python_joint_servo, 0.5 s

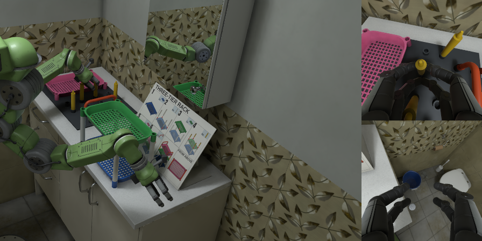R joints 58 -27 65 82 30 -99 95, 345 -616 140, 33 -52 -79, -59 -77 26, 49, tips 19 -32 146, 18 33 147, -18 32 147, -18 -33 147. L joints -1 12 38 59 156 83 -114, 724 191 95, 62 0 -78, -1 -100 0, 12, tips 18 12 145, 18 -16 145, -18 -4 146, -18 5 145. Torso joints 753. Base. Camera -521 -1215 1142, 70 47 -54, 62 -77 14
right.servo_j([1.010, -0.463, 1.128, 1.428, 0.527, -1.719, 1.656])
right.gripper.move(0.049)
right.move_thumb(0.019, -0.032, 0.146)
right.move_index(0.018, 0.033, 0.147)
right.move_middle(-0.018, 0.032, 0.147)
right.move_ring(-0.018, -0.033, 0.147)
left.servo_j([-0.010, 0.202, 0.661, 1.025, 2.726, 1.441, -1.984])
left.gripper.move(0.012)
left.move_thumb(0.018, 0.012, 0.145)
left.move_index(0.018, -0.016, 0.145)
left.move_middle(-0.018, -0.004, 0.146)
left.move_ring(-0.018, 0.005, 0.145)
torso.move(0.753)
base.move(0.000, 0.000, 0.000)

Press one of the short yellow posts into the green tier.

right.move_index(0.018, 0.032, 0.147)
left.servo_j([-0.086, 0.173, 0.806, 1.079, 2.624, 1.684, -2.079])
left.gripper.move(0.000)
left.move_thumb(0.018, -0.027, 0.115)
left.move_index(0.018, 0.038, 0.097)
left.move_middle(-0.018, 0.047, 0.089)
left.move_ring(-0.018, -0.044, 0.093)
